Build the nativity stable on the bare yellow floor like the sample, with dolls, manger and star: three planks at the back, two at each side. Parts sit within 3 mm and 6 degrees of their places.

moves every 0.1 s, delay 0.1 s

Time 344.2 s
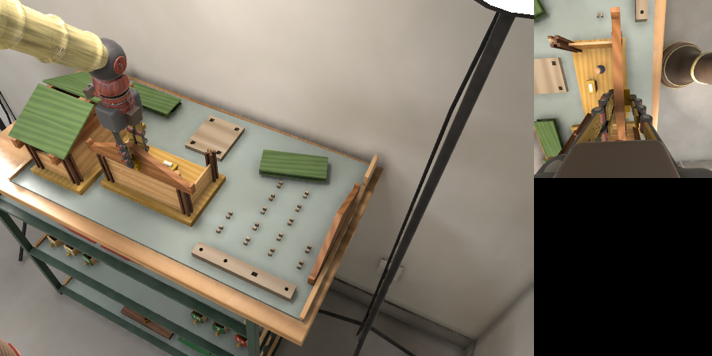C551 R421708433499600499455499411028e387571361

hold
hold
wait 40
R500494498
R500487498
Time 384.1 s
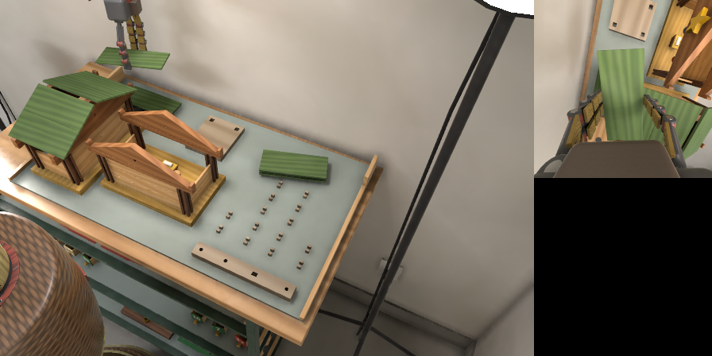C551 R407694514499600491492491401079e388581426

R502489449490469499500
R502489449491470498500
R502490448491470497500
R502489449491469496500
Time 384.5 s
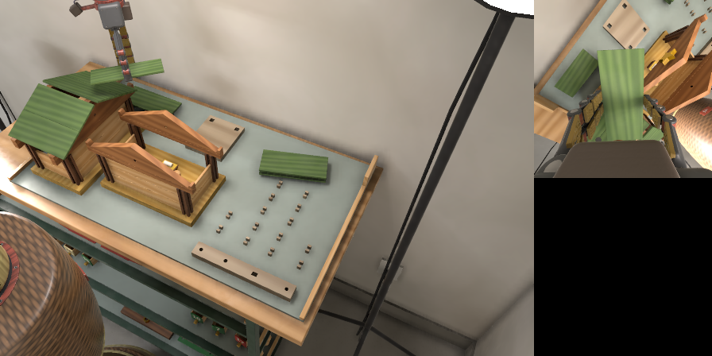C551 R407690494507598481534479408079e385571417

R503489449492469495500
R503490451493470494500
R502492455494473494500
R502496461494476494500
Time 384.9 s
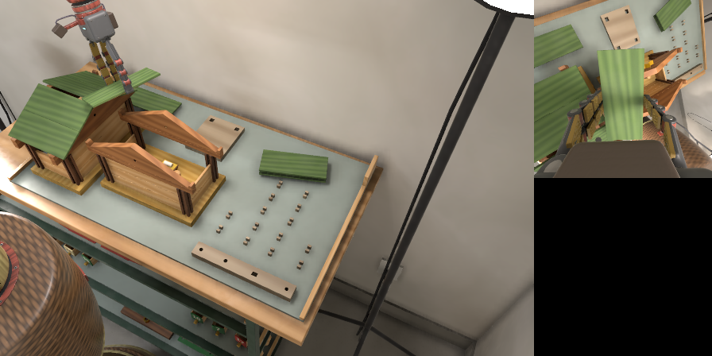C551 R408687474523595478567468433079e380560405

R502507469495480496500
R502519476497485497500
R501527485498491498500
R500528491499495498500
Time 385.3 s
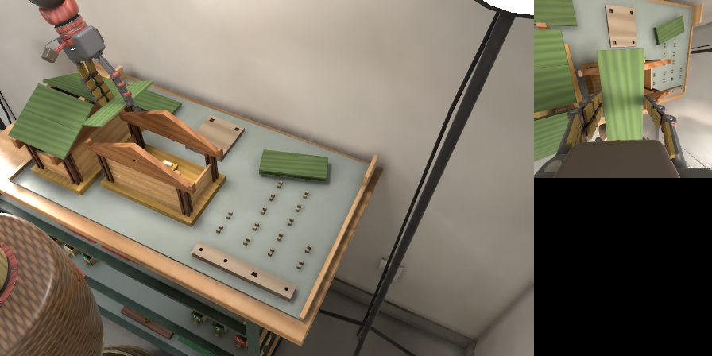C551 R409690461536591481580460456079e376556398

R499522495
R499513497
R500504498
hold
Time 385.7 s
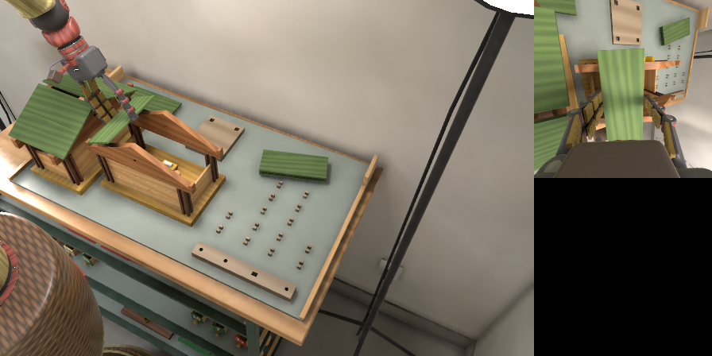C551 R409700459538590481581457460079e376560402

hold
R500498498
hold
R501500498501500501500
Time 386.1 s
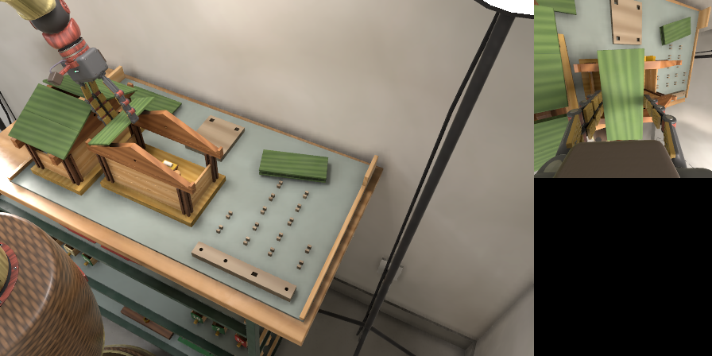C551 R409700459538591481581458460079e376560402

R502502498
R502502497
R501501498
hold
